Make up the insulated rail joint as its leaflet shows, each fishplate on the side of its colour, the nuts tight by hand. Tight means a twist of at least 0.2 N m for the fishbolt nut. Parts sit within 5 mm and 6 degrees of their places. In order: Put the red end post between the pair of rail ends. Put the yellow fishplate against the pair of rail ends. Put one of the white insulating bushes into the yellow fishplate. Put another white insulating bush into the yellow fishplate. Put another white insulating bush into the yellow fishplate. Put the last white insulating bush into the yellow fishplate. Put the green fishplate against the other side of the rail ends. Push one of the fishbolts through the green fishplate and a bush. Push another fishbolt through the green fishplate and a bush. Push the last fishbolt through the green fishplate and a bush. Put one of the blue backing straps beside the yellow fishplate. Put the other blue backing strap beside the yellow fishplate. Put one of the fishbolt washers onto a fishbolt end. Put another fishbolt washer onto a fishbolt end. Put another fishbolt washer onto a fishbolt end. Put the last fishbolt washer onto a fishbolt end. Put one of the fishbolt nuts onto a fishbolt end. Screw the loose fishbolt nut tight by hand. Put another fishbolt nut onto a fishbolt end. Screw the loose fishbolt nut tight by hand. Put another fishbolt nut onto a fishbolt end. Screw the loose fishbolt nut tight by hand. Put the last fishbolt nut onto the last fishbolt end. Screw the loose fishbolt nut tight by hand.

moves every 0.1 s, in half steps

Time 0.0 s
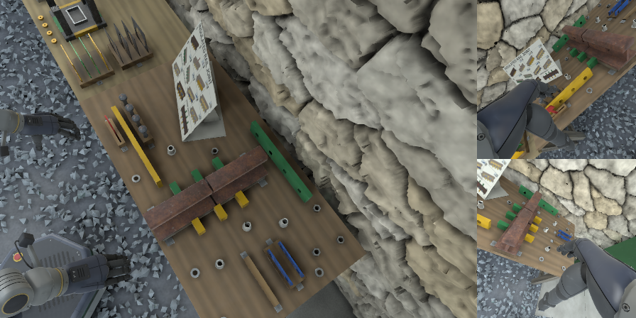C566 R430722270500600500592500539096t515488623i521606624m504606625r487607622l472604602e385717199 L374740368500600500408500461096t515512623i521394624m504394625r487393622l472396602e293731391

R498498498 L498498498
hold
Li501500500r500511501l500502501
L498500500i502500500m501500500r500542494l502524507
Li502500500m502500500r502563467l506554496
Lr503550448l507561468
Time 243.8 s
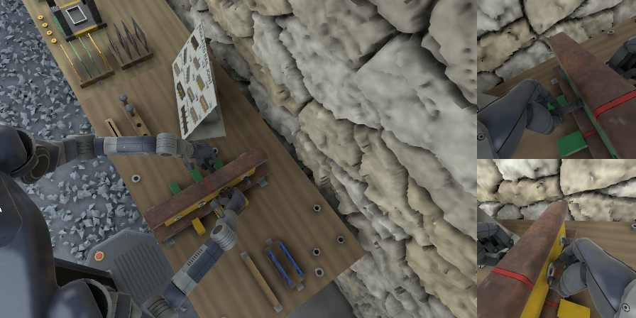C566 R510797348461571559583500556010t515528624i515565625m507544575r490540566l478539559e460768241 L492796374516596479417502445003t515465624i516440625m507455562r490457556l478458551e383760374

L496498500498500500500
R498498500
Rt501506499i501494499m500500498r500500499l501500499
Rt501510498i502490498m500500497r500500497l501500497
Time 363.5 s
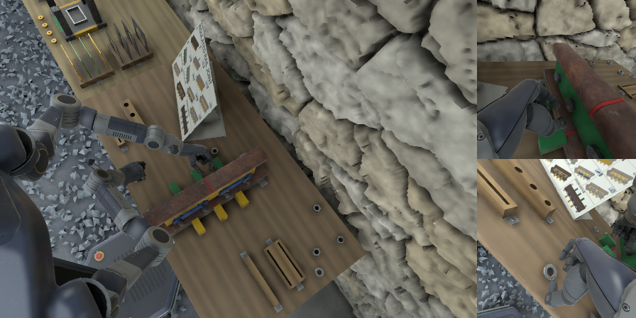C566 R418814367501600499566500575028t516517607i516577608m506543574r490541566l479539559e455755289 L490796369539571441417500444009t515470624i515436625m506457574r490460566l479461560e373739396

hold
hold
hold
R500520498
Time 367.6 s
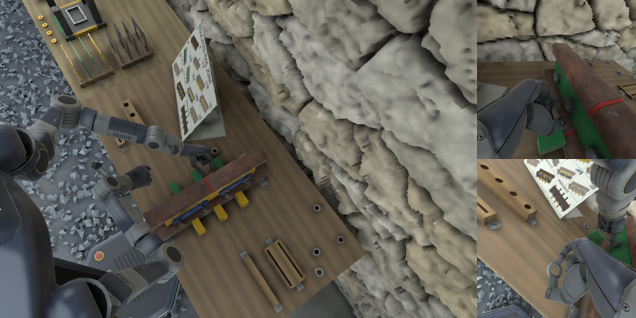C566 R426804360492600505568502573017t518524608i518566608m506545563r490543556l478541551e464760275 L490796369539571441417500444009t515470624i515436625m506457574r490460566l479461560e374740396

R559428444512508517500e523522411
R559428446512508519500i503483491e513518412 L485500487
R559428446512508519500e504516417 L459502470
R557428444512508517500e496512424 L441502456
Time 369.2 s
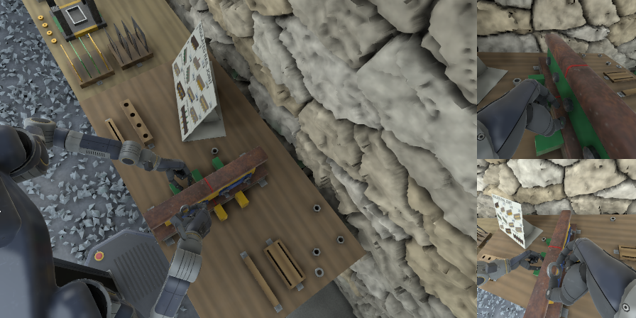C566 R480747316445564553580524555017t517524608i518566609m506545562r490543556l478541551e458766230 L470797354539571441417500444009t515470624i515436625m506457574r490460566l479461560e351750381

R535586511523516534500
R524600522521514532500
R518604524519514530500
R518606522519514530500
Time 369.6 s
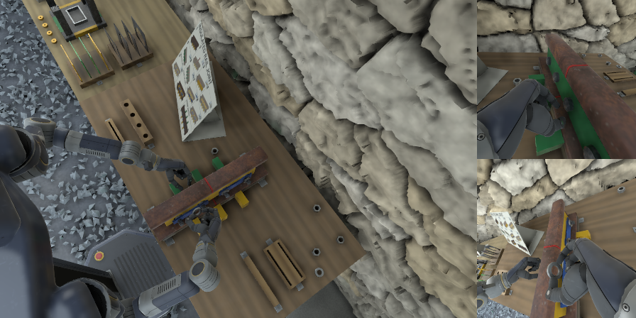C566 R486767320438538569579535551017t517524608i518566609m506545562r490543556l478541551e432772242 L470797354539571441417500444009t515470624i515436625m506457574r490460566l479461560e351750381

R520604520519516530500
R520604520519516528500
R518604522519514528500
R516592521517512526500
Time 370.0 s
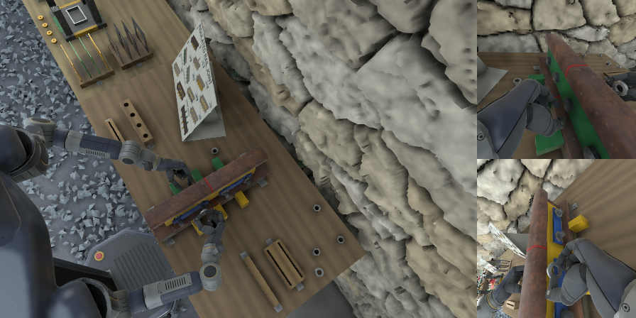C566 R491789326440512579575545549017t517524608i518566609m506545562r490543556l478541551e427772246 L470797354539571441417500444009t515470624i515436625m506457574r490460566l479461560e351750381

R514570515512510521500
R509542507507508513500
R502516502
hold
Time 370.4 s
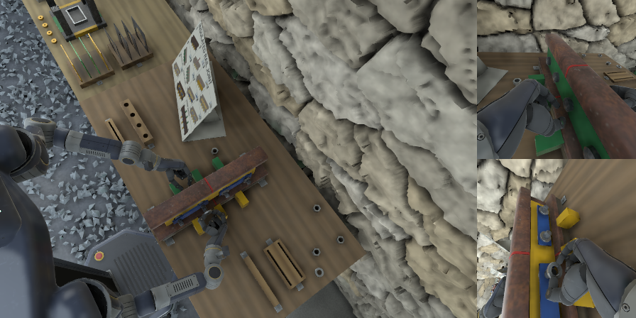C566 R493799328444500583572550548017t517524608i518566609m506545562r490543556l478541551e431772243 L470797354539571441417500444009t515470624i515436625m506457574r490460566l479461560e351750381

hold
hold
R500500498t498513494
L500500500
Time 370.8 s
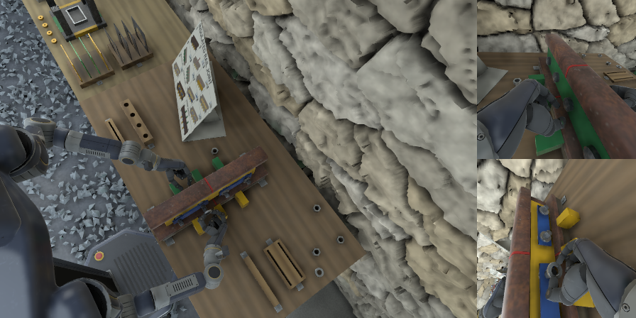C566 R493799328444501583572550548017t517524608i518566609m506545562r490543556l478541551e431772243 L470797354539571441417500444009t515470624i515436625m506457574r490460566l479461560e351750381

hold
L498500500
hold
hold
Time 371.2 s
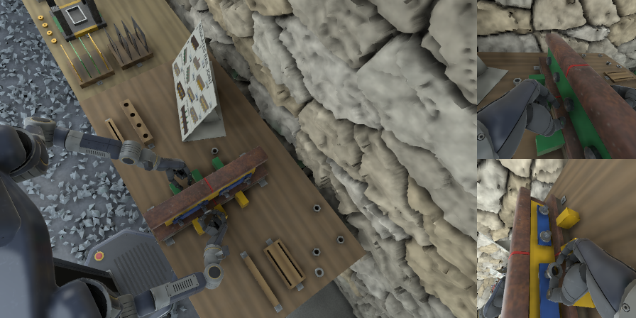C566 R493799328444501583572550548017t516524608i518566609m506545562r490543556l478541551e431772243 L470797354539571441417500444009t515470624i515436625m506457574r490460566l479461560e351750381

R494500503500498500500 L503500492
R491502507500494500500 L509500485
R491502507 L510500483
R494502505 L509500485
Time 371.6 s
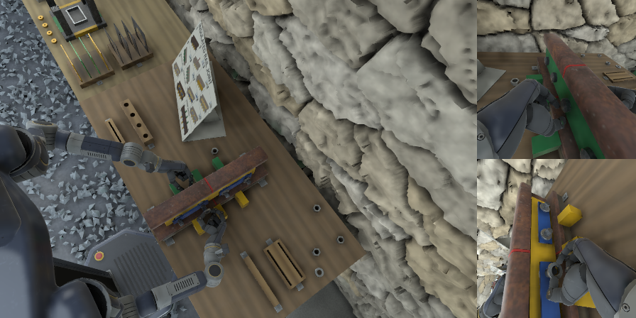C566 R492800330442501581571550550017t516524608i518566609m506545562r490543556l478541551e433772242 L472797352539571441417500444009t515470624i515436625m506457574r490460566l479461560e353752379

R495500507 L503500490
R493498507 Li500499501
R493498507
R491498509
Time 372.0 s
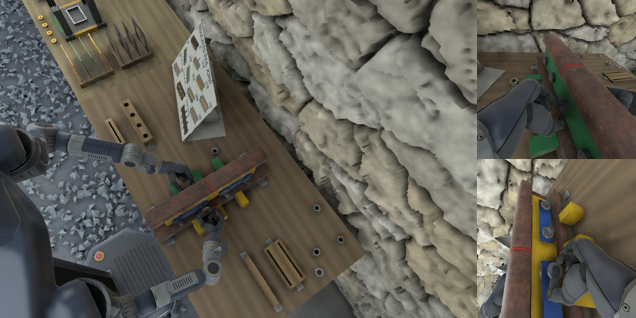C566 R490800332442501581571550550017t516524608i518566609m506545562r490543556l478541551e432772242 L472797352540571442417500444009t515470624i515436625m506457574r490460566l479461560e353753378

R489498511
R489500513
R491500511 Li500498500
R494498505
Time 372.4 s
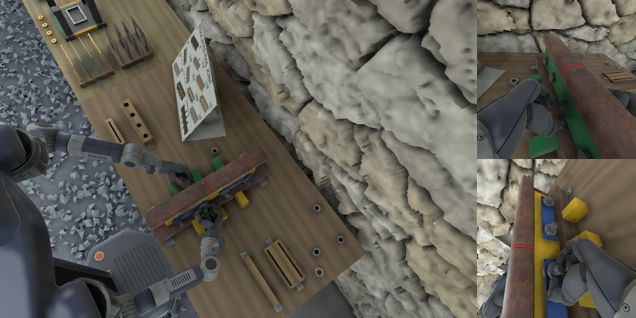C566 R488800335442501581571550550017t516524608i518566609m506545562r490543556l478541551e432772243 L472797352540571442417500444009t515470624i515436625m506457574r490460566l479461560e353754378

R496498500
hold
hold
Rt500510495i502487493 Li499498501
Rt500504498i501495498
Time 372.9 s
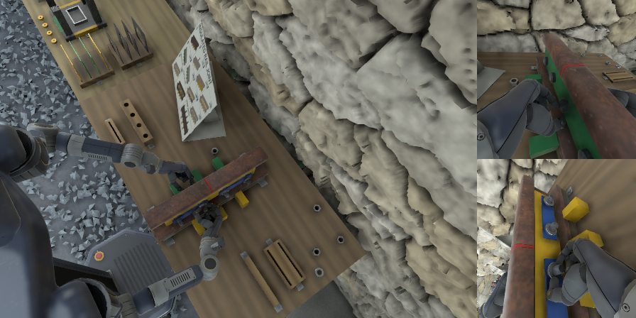C566 R488800335442501581571550550017t516524608i517566609m506545562r490543556l478541551e431772243 L472797351540571442417500444009t515470624i515436625m506457574r490460566l479461560e353754378

Rt500499500i500501500
Rt500497500i500502500
Rt500496500i500503500 L501500494
Rt499495500i499504500
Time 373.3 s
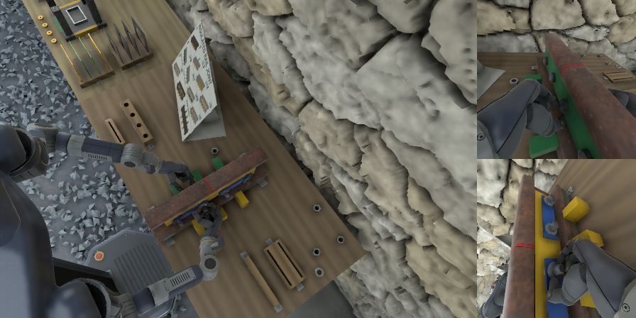C566 R488800335442501581571550550020t515521607i517569609m506545562r490543556l478541551e431772243 L472797352540571442417500444009t515470624i515436626m506457574r490460566l479461560e353754378

Rt499494500i499509499m500499505r500500503l500500503
Rt500497500i499509499m500498507r500499504l500499503
Rt501499499i499508499m500498507r500498507l501498506
Ri498506499m500498505r500499504l500499504 Li500498500
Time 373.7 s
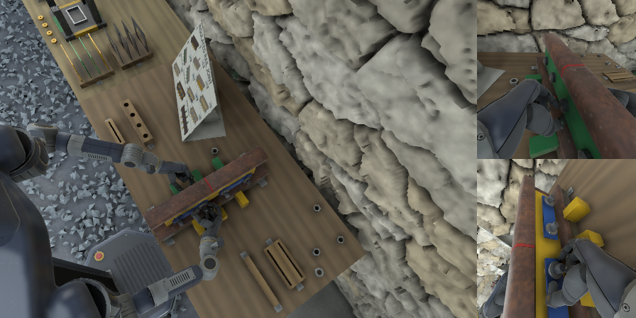C566 R488799335442501581571549550028t515517607i517576608m506543568r490541560l478540554e431772243 L472797351540571442417500444009t515470624i515436626m506457574r490460566l479461560e353754378

R502502498m500499506r500501503l500500503
R505502491m500500506r500500502l500500502
R510502483m500501506r500500502
R514502477i498501500m500502505
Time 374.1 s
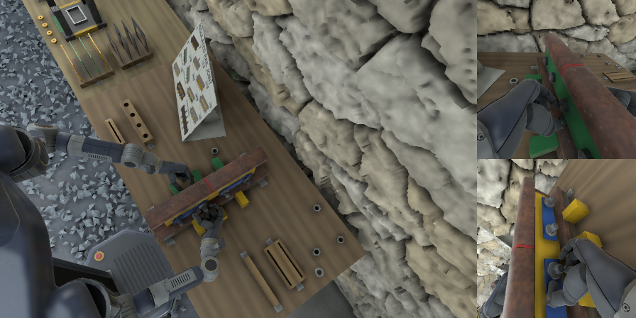C566 R489799333442501581571549550028t516517607i516579607m506542574r490541564l478540558e432772243 L472797351540571442417500444010t515470624i515435625m506457574r490460566l479461560e353754378

R514502477m500502502r500499501l501500501
R510504483i499500500m500501499r500499501
Ri499500500
Ri499500500r500500501
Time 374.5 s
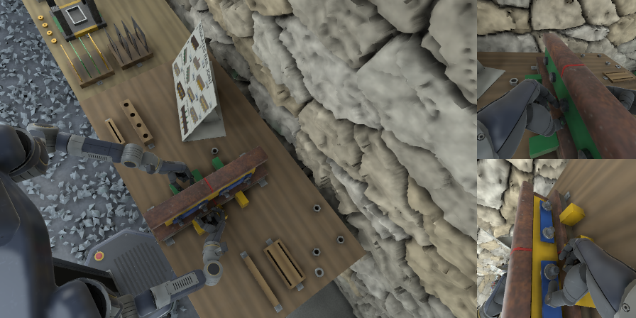C566 R491799331442501581571549550029t516517607i516578608m506544575r490540565l479539559e432772242 L472797351540571442417500444010t515470624i515435625m506457574r490460566l479461560e353754378

hold
hold
Ri499500499 Li500499501
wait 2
R510498481 L491494509
R521488468 L478484526
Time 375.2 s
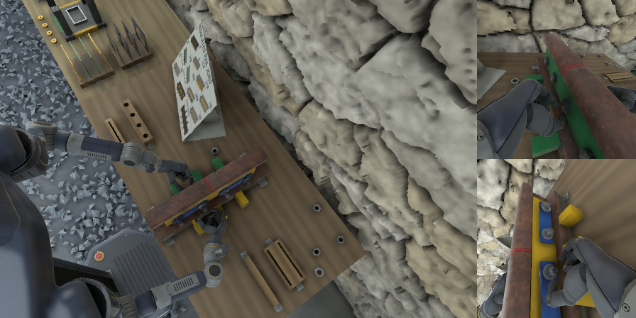C566 R492799328442501581571549550028t516517607i516577607m506544575r490540566l479540559e433772242 L471796353540571442417500444010t515470624i515435626m506457574r490460566l479461560e352752379

R521460468i498501500 L468464541i500500499
R512432477i499500501 L463444550i500501499
R503418488i500499501 L461436554
R500414496 L461434554e476388563
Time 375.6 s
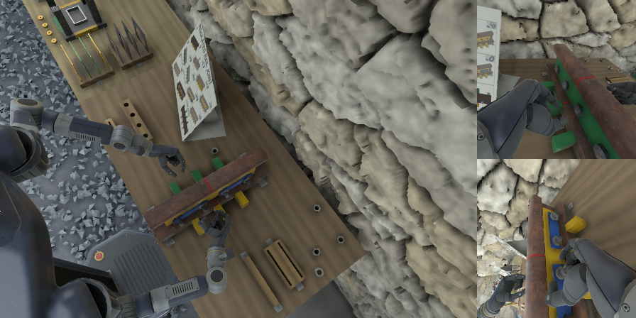C566 R495786324442501582571550550028t516517607i516578608m506544575r490540566l479540559e432772243 L464786363539571442417500444009t515470624i515436625m506457574r490460566l479461560e346737390

R500414498 L463434550e484370560
R500418498e518498482 L465436550e484376540
R500432498 L465438550e466424505
R500450496 L465436548
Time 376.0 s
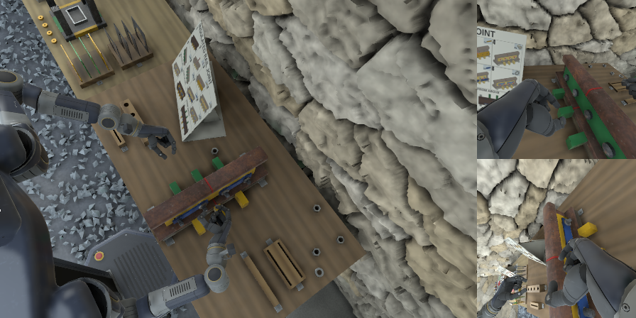C566 R495768325442501582571550550028t516517607i516577608m506544575r490540566l479540559e434772240 L455771377539571442417500444009t515470624i515436625m506457574r490460566l479461560e340713398

R496470498 L470444537
L477460528
L487480515
hold
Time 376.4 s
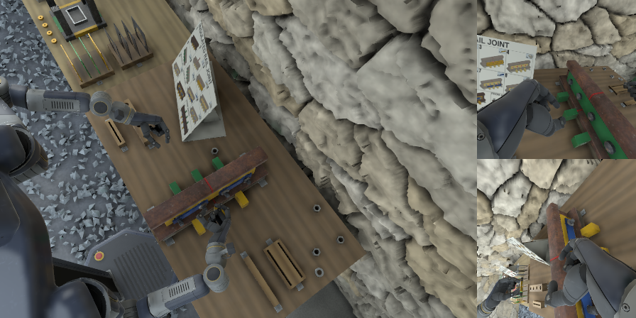C566 R495765325442501581571550550028t516517607i516577608m506544575r490540566l479540559e435772239 L451763382539571442417500444009t515470624i515436625m506457574r490460566l479461560e333713393

L502498498
hold
hold
B500492500
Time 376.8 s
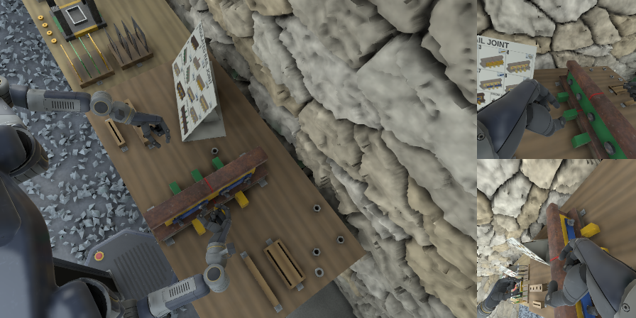C566 R495766325442501581571550550028t516517607i516577608m506544575r490540566l479540559e435772239 L452763382539571441417500444009t515470624i515436625m506457574r490460566l479461560e333713393

B499477500
B498462501
B497454501
B497454500
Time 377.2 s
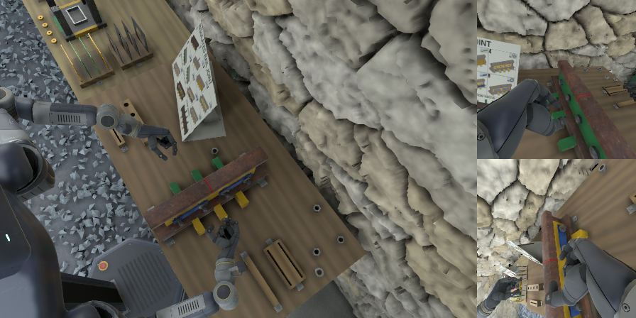C566 R504766310442500581571550550028t516517607i516577608m506544575r490540566l479540559e443772227 L460763367539571442417500444009t515470624i515436625m506457574r490460566l479461560e340712381

B498463500
B499479500
hold
hold
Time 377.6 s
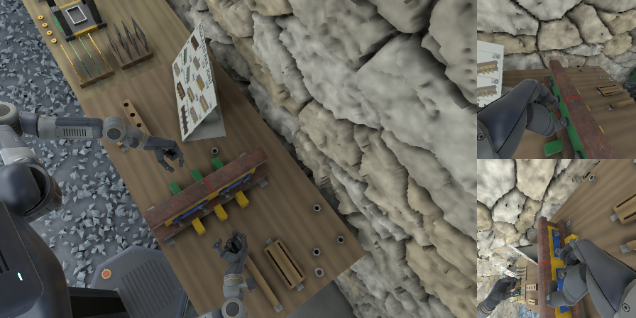C566 R508766303442501581571550550028t516517607i516577608m506544575r490540566l479540559e448772218 L464763360539571442417500444009t515470624i515436625m506457574r490460566l479461560e345713371

hold
hold
hold
hold
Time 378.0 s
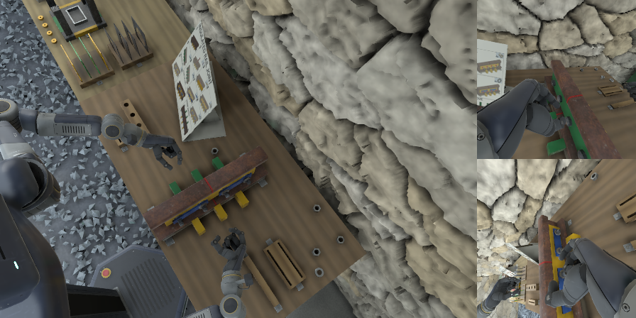C566 R507766303442501581571550550028t516517607i516577608m506544575r490540566l479540559e448772218 L464763361539571441417500444009t515470624i515436625m506457574r490460566l479461560e345713372

hold
hold
hold
hold
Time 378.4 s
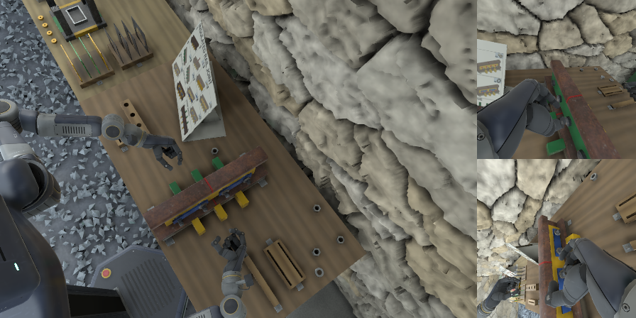C566 R507766304442501581571550550028t516517607i516577608m506544575r490540566l479540559e448772218 L464763361540571441417500444009t515470624i515436625m506457574r490460566l479461560e345713372

R500502496 L500502496
R500512496e502512500 L500512496e502512502
R500528496e502530498 L500526496e502528502
R500540498e502540498 L500538498e502542500
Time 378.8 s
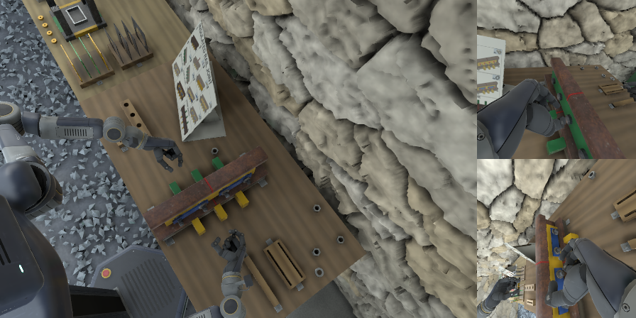C566 R507770303442501581571550550028t516517607i516577608m506544575r490540566l479540559e448775218 L464768361539571441417500444009t515470624i515436625m506457574r490460566l479461560e345716372

R500548498e498542502 L500548498e502548500
R500548498e498542502 L498548498e502548500
R498544498e500542500 L498544498e500546500
R498542498e500542498 L500540498e502544500
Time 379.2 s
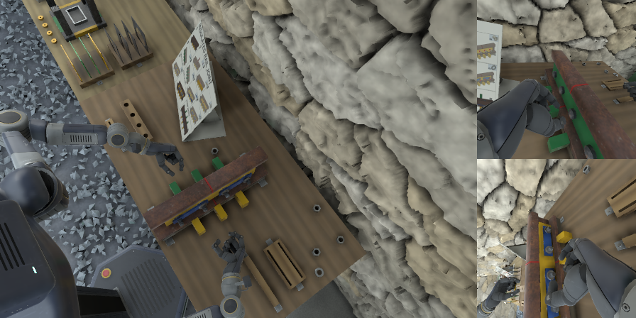C566 R507781304442501581571550550028t516517607i516577608m506544575r490540566l479540559e447784219 L464779361540571441417500444009t515470624i515436625m506457574r490460566l479461560e345727371

R498540498e502540498 L500540498e502542502
R500538498e502540498 L500538498e502538502
R500536496e502540500 L500536498e500538502
R500536496e502540498 L500536496e500538502
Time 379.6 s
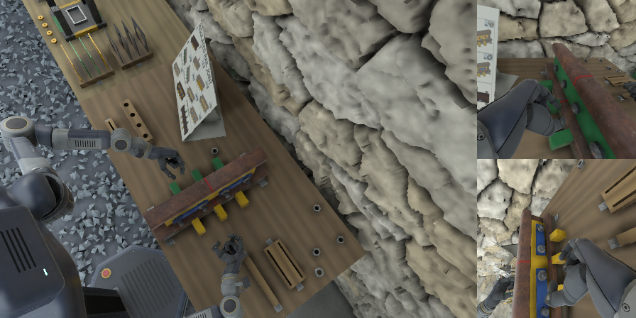C566 R507790303442501581571550550028t516517607i516577608m506544575r490540566l479540559e447793219 L464788361540571441417500444009t515470624i515436625m506457574r490460566l479461560e345736371

R500530498e506540495 L498528496e500532502
R500516498e506528495 L498514498e500518502
hold
hold
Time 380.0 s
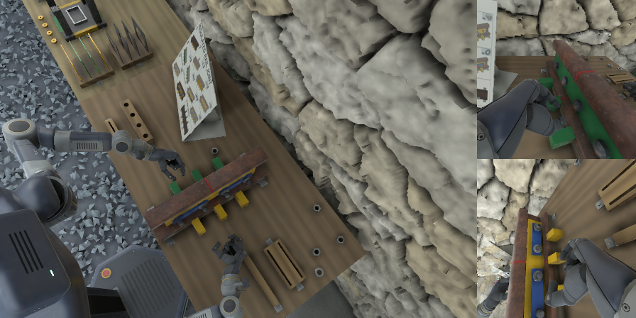C566 R507793303442501581571550550028t516517607i516577608m506544575r490540566l479540559e448799218 L464790361540571442417500444009t515470624i515436625m506457574r490460566l479461560e345740372

hold
hold
R502500498 L497502494
R517502492491502495500 L481508472
R539506486481502490500 L465514447
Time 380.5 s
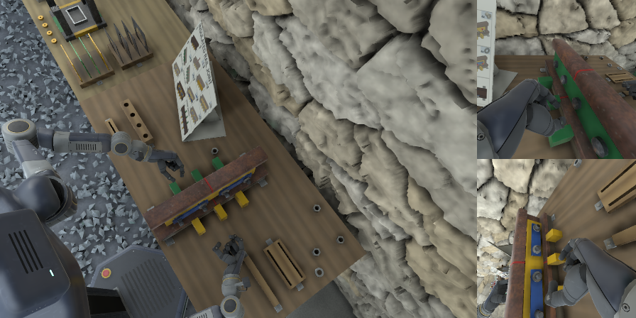C566 R509793303442504582572550548028t516517607i516577608m506544575r490540566l479540559e450799217 L462791359539571441417500444009t515470624i515436625m506457574r490460566l479461560e343740370

R564510478472504485500 L457518436
R584514474464506481500 L457520434e470484477
R592514473460508480500 L457520434e470480479
R590514473460508478500 L460518440e474488476
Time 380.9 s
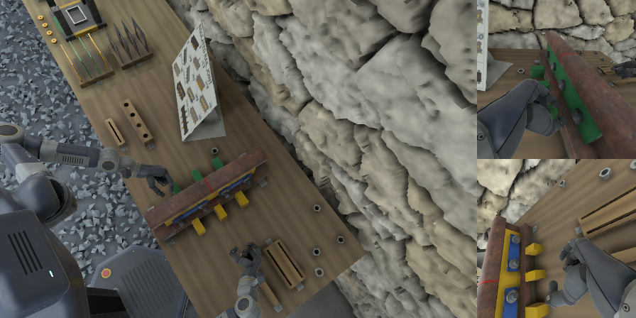C566 R526797298448532579580551532028t516517607i516577608m506544575r490540566l479540559e470793206 L453796345540571442417500444009t515470624i515436625m506457574r490460566l479461560e336737365

R590512475460508478500 L474510464
R590512475460508478500 L491502487
R590514475460508478500
R588514475460508480500e574446499
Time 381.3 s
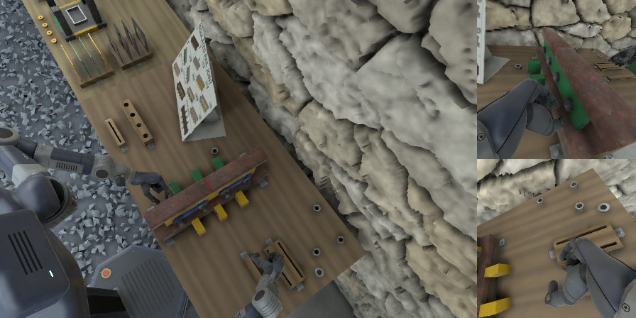C566 R544801293458559569588545515028t516517607i516577608m506544575r490540566l479540559e489782203 L449797340540571442417500444009t515470624i515436625m506457574r490460566l479461560e334736362

R588514477460508480500
R588514477460508478500
R586514477460506478500
R586516477460506478500
